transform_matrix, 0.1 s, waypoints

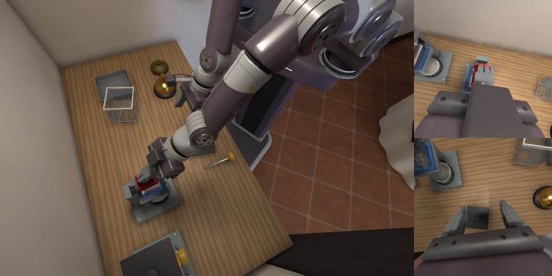R 436 -110 184, 36 -20 -91, -45 -89 2, 74. L 666 -48 205, 66 -33 -68, -45 -90 0, 1. Base. Camera 703 151 757, -39 -23 -89, -62 78 7
right matrix: 0.816 -0.451 0.362 0.436 -0.405 -0.892 -0.200 -0.110 0.413 0.016 -0.910 0.184; gripper: 0.074
left matrix: 0.604 -0.446 0.660 0.666 -0.305 -0.895 -0.325 -0.048 0.736 -0.004 -0.677 0.205; gripper: 0.001
base: 0.000 0.000 0.000

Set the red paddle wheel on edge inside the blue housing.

right matrix: 0.816 -0.451 0.363 0.436 -0.404 -0.892 -0.201 -0.110 0.414 0.017 -0.910 0.184
left matrix: 0.598 -0.446 0.666 0.669 -0.296 -0.895 -0.334 -0.049 0.745 0.002 -0.667 0.200; gripper: 0.003
